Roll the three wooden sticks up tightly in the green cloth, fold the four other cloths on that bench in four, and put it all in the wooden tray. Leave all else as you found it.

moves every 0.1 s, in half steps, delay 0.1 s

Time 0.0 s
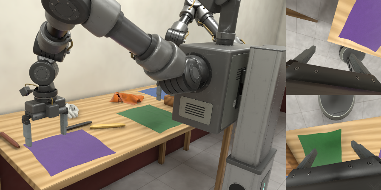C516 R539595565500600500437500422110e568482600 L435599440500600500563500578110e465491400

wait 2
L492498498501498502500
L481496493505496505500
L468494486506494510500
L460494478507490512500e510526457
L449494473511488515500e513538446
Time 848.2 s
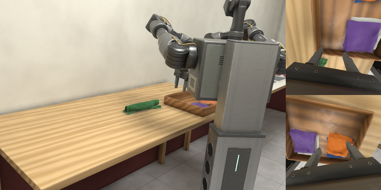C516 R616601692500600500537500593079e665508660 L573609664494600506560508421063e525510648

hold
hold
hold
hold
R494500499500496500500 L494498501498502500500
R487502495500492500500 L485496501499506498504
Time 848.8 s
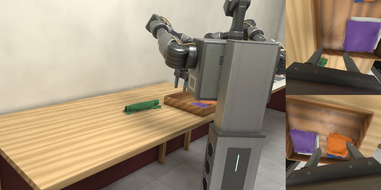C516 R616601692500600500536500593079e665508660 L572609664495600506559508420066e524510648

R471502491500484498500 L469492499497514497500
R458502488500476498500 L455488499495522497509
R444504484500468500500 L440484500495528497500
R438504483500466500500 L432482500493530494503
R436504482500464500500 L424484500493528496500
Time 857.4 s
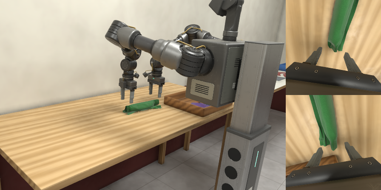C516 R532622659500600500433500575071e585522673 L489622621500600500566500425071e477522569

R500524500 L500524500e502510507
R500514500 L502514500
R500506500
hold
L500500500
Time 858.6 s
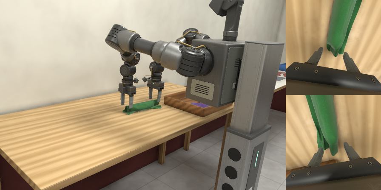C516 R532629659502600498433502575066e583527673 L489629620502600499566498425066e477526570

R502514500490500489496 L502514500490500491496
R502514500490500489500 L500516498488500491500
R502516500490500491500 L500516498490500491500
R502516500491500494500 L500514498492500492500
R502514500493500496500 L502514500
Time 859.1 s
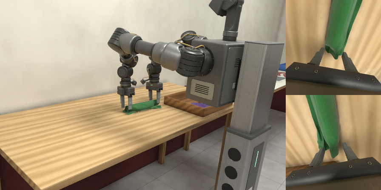C516 R533632659510599489434514574058e580531671 L489633620510599489566486426057e480530575

R500510500497500497500 L500512500497500497500
R500508500499500498497 L500508500
R500506498499500498497 L500504498498500500500
R500504498499500498495 L500504500498500500493
R500500500497500497500 L500500500497500497500
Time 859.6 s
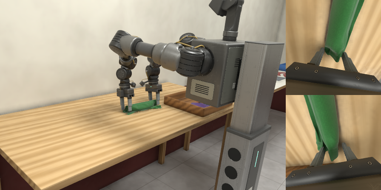C516 R533635659513598486435519573055e579534669 L489635620512598486565481426057e481533577

R500498500495500497492 L500498500495500495488
R500498500493500494500 L500498500493500494500
R500498500493500494492 L500500500491500494490
R500498500494500492500 L500500498491500494490
R500500500491500494492 L500498498491500494493
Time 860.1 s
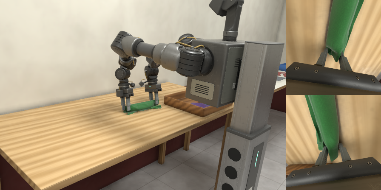C516 R533635659517597481436526572034e576536667 L489635620517597481564474428032e484534581

R500500498491500494500 L500498500493500494500
R502500500493500494490 L500500500494500492490
R502500499494500492490 L502500499494500492492
R502502499494500492493 L502502499493500494490
R500502498493500494500 L500502498491500494493
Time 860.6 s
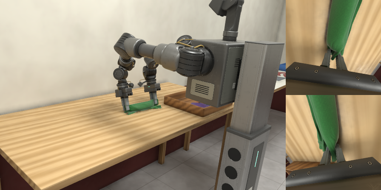C516 R533635659522594475437533570016e574538663 L490635620522594475562467429017e487536584

R500502498493500494492 L502502499491500494494
R502502500491500494495 L502502499493500494495
R502502499492500492500 L502502499493500494500
R500502498494500492500 L500502498493500494500
R501502496493500494500 L500504498493500494500
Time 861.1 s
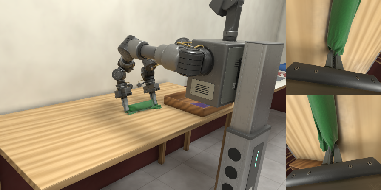C516 R533636658528590468440543568006e569543657 L490635620528591469560458432003e493540590

R502502499495500497500 L502504499493500494500
R502500499495500497500
Re493516486
L500500498498500500500
hold
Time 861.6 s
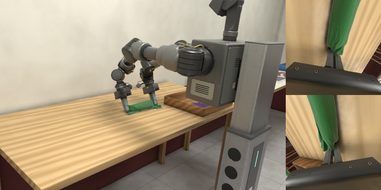C516 R534636658531588465441547566006e568545654 L490636620531589465559454434003e496542592

R500500500 L500502500500500500500
hold
hold
R502502499507500506500 L501502496507500506500
R502502499516500512500 L501502496514500512500
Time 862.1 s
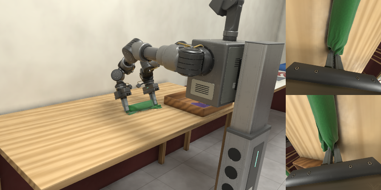C516 R534636658531588465441547566006e567546654 L490636620531588465559453434003e496542593

R502498500519500515500 L501500496519500517500
R502496499519500515490 L502500499520500517500
R500498498519500517500 L502500499520500517500
R500498498519500517500 L502500499519500517500
R502498499519500517500 L500500498519500517500
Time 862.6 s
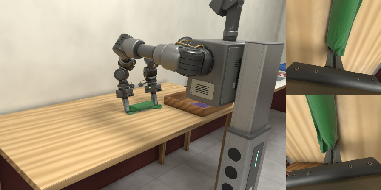C516 R534636658520596479436529572004e576540667 L490636619519596478563471428003e484536581

R502498499519500517500 L502498499519500517500
R500498498519500517500 L502498499520500517500
R501498496519500517500 L502498499521500515500
R501498496519500517500 L502498499519500515500
R503498497519500517500 L502498499519500515500
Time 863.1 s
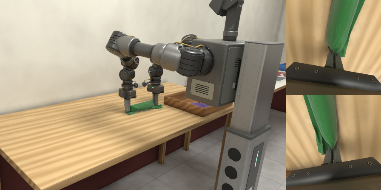C516 R534635657503600496434505575004e584535675 L491635619504600496566495425003e476533570

R504498499519500517500 L503498497519500517500
R504498499519500517500 L501498496519500517500
R502498499517500516500 L503498497519500517500
R502498499519500515500 L503498497519500515500
R503498497519500515500 L503498497519500515500
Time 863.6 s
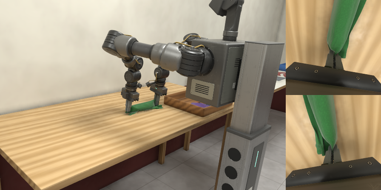C516 R535635657490599510434486574004e586534676 L491635618490599511566515426003e473532566

R503498497519500517500e492492492 L500498498519500517500
R503498497519500517500 L500500498519500517500
R502498499519500517500 L503500497519500517500
R503500497519500517500 L503500497519500517500
R501500496519500517500 L503498497519500517500
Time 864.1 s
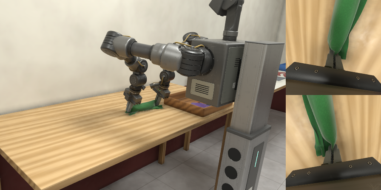C516 R536635656476594526438465570004e584533675 L492635617477594527562535430003e472534564

R503500497519500515500 L503498497519500517500
R502498499521500515500 L503498497519500517500
R505498497521500515500 L503498497519500517500
R503498497519500515500 L502498499517500514500
R500498498512500511500 L502500499510500509500e504518507
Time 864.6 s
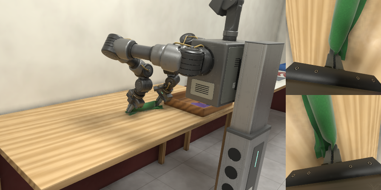C516 R536634655464584541444445562004e578535669 L492634617464584541556555438003e473537567

R500500500 L500500500505500505500
hold
hold
hold
R500498500 L500498498
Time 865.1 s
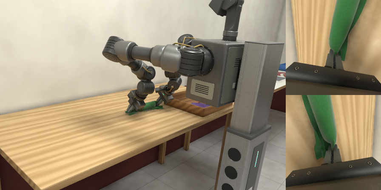C516 R536634655460580545447440560004e576536666 L493634617460580545553561440003e474539568

R500496498502500500500 L500496498502500500500
R500494498503500503500 L502494500503500503500
R500492498505500505500 L502492500505500505500
R502488500507500506500 L502490499507500506500
R502488499507500506500 L502488499507500506500
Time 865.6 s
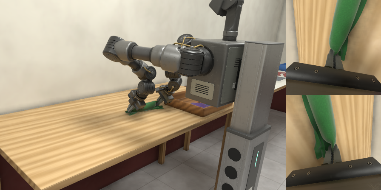C516 R536633655458578546448438558004e575536665 L493633617459578547552563442003e475539569

R500486498507500506500 L500488498507500506500
R500486498507500506500 L500486500507500506500
R500486500507500506500e483488475 L500486500505500505500
R500488500505500505500e480484471 L502486500503500505500
R502488500505502503500e484482473 L500488498503500505500
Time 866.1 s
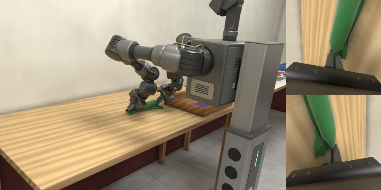C516 R536630655454573551451432554004e571533659 L493630616455573551548568445003e478538573

R502488499503500503500e486480474 L500488498503500503500
R502488500503500503500 L500488500503500503500
R500490498503500503500 L500490500503500503500
R500490500 L500490500503500503500
R500492500504500501500 L500492500e514482518
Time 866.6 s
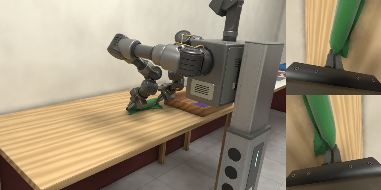C516 R537627654453570553453429553004e568530654 L493627616453570553547571447003e480536576

R500494500 L500494498501500502500e520480521
Le517482516
R502498500
R502500500500500502500
hold
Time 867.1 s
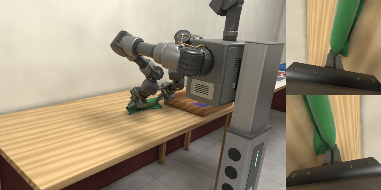C516 R537626655452570554454428552004e568530654 L493626616452569554546572448003e483533579

hold
R500498500
hold
R500496500 L500496500
R500490500 L500490502
R500482502 L500482502
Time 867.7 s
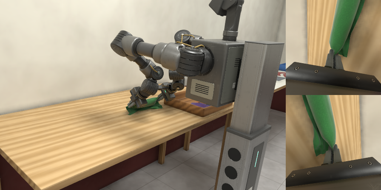C516 R537626655452569554454428552004e568530654 L493626616452569554546572448003e483533579

R500474502499500498500 L498474501499500498500
R498466501 L498466501
R495458503e512454503 L497458503
R497454503498500500500e512438493 L499454504498500500500
R499452504e515430496 L497452503
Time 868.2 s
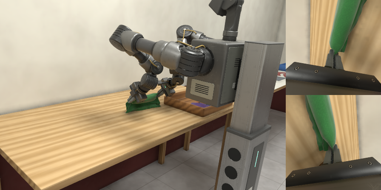C516 R536618655453570553453429553004e570523655 L493618617453570553547571447003e482526576

R501452506499500498500e521442505 L501452504499498498500
R500454510499498498500e530454522 L502454507499496498500
R502458517497496497500e539458532 L510458511497496497500
R506460524497494497500e548460540 L515460514497494497500e532444512
R509462529497492497500e557470553 L520460517497492497500e548436522
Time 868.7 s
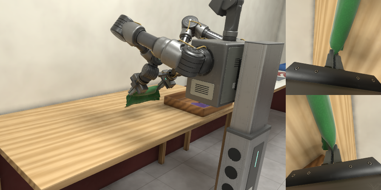C516 R536606659453573550450432553004e579507660 L494606619453573550550569447003e485512575

R511462530497490497500e563478561 L524460518497490497500e554436523
R513464532496490499500e566482559 L524464518497490497500e547448520
R511468531498490500500e565484553 L524468518497490497500
R508472533499490498500 L522474520499490498500
R506480534499490498500 L522482520499490498500
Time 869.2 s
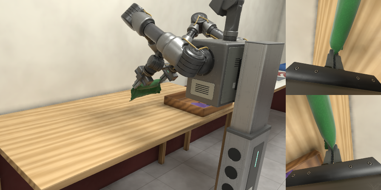C516 R539598666451575545445434551004e592503671 L499598623451575545555566449003e494501579

R504486534498490500500 L522488520498490500500
R506494536500490500500 L522492520500490500500e543486527
R506496536500488500500 L522494520500488500500e555478528
R504496536500488500500 L521494522500488500500e557478526
R504494534500488500500 L523494522500488500500e548488524
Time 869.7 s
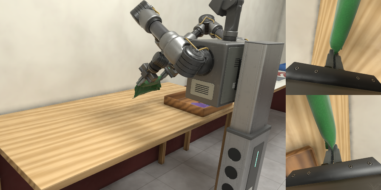C516 R540596675448576539440435546004e607504682 L505596628448576539560565454003e505497585

R504494534500488500500 L521494522500490500500e538496522
R502494533500488500500 L521494522500490500500
R502494533500488500500 L521494522500488500500
R504496534500490500500 L524496520500488500500
R504494534500490500500 L523496522500488500500
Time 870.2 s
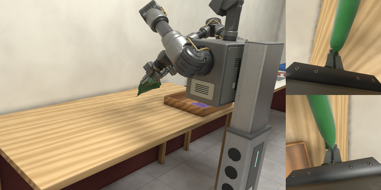C516 R540595683445576534435435539004e620508690 L510594634444576534565565460003e515495591

R502494533500488500500 L523496522500488500500
R502494533500488502500 L523494522500490500500
R502496533500488502500 L523494522500490498500
R504494534500488500500 L523494522500488498500
R502494533500488500500 L523496522500488500500
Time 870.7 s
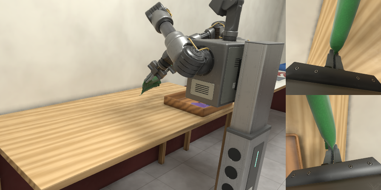C516 R541594693441576528431435532004e633513695 L517593641442577527569564468003e524497596

R503494532500488500500 L523496524500488500500
R503496530500490500500 L521496522500490500500
R502496525500492500500 L518496519500492500500
R502496519500492500500 L515496514500494500500
R501496515500494500500 L512496511502494500500
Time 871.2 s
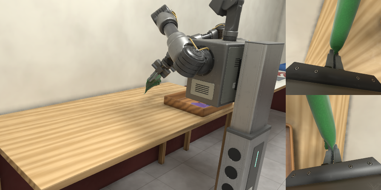C516 R541593700439576522428435526004e640515697 L522593646440577522572564473003e531499599

R500498508 L507498506
R499498504
hold
hold
hold
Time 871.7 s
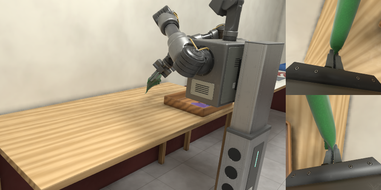C516 R541592701439576521428435526004e640515697 L522592647439576522572565475003e533500600

hold
hold
B498500496
B494500485
B488500469
R509496498 L506496499 B482501453
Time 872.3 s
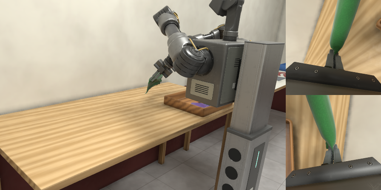C516 R549593703441577524429436529004e648515694 L528593649441577524571564472003e537500602

B477501440
R511496498 L509496498 B474502434
L504498499 B472502431
L500498498500500500500 B473502433
B475501439
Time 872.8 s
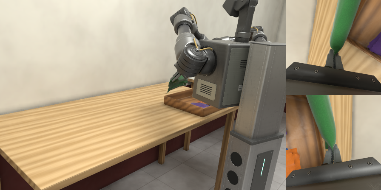C516 R599592702448576538438435545004e692515670 L565592656448576538562565455003e561500608

B480501449
R496500501 B485501461
B490500475
R493502502 L494502501
R491500502
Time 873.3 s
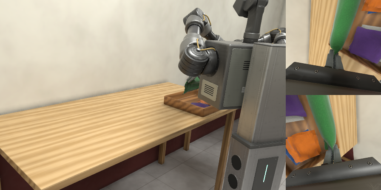C516 R623592697453576544445435552004e711515654 L583592655453576545555565448003e573500609

hold
hold
hold
hold
hold
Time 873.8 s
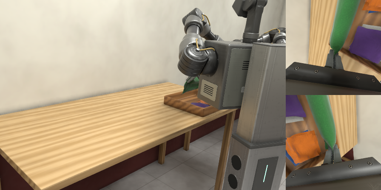C516 R621592698453576544444435552004e710515654 L582592655453576544556565448003e572500608

hold
hold
hold
hold
hold
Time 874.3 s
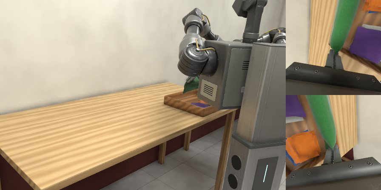C516 R621592698453576544444435552004e710515654 L582592655453576544556564448003e572500608

hold
hold
hold
hold
hold
hold
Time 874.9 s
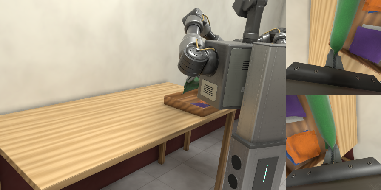C516 R621592698453576544444435552004e710515654 L582592655453576544556564448003e572500608

R500502500 L498502500
R500506500 L498506500500498500500
R500512500 L500512500
R500516500 L500516500
R500520500 L500520502
R500522500 L498522501
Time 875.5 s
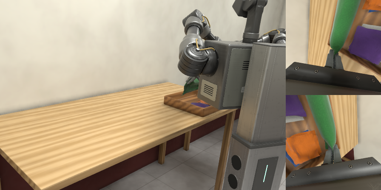C516 R621595698453576544444435552004e710517654 L582595655453576544556564448003e573502609

R500524502 L498524501500502500500
R498524501 L500524502e495526511
R498526500 L500524502
R500524500 L498524501
R500524502 L498524501
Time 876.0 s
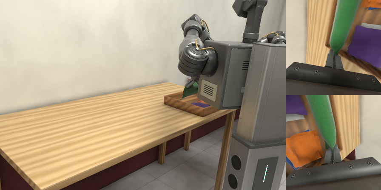C516 R621602698453576544444436552004e709521656 L582601656453577544556564448003e572507612

R500524502 L498524501
R498524501 L498524501
R498526501 L495524503
R495524503 L495526503
R495524503 L495524503
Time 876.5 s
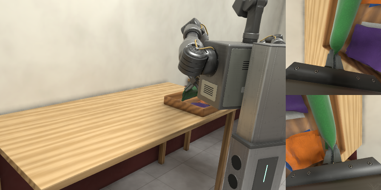C516 R620609699453576544444436552004e708526657 L581608657453576544556565448003e573513614

R495522503 L497524503
R497522505 L495522505e494526509
R492520506 L492520506
R489520510502500500500 L490520508501500502500
R487518511 L487518511
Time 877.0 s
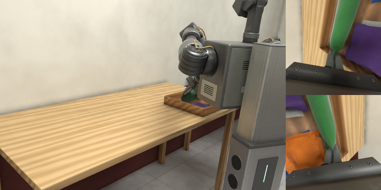C516 R619614700453576544444435552004e706529658 L579614658453576544556565448003e572518615

R487518511501500502500 L487518511
R486514513 L487516511502500500500
R487516511501500502500 L486516513
R487516511503500503500 L486516513503500503500
R485516513 L485514513
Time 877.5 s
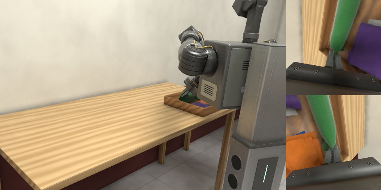C516 R616618703452575545445434552004e702534659 L576618662452575545555566449003e571522616

R486514513503500503500 L485514511
R485512513 L485514513501500502500
R484512515503500503500 L484514515503500503500
R484512515 L484512515503500503500e493522504
R486514515503502503500 L485512513503500503500e486524505
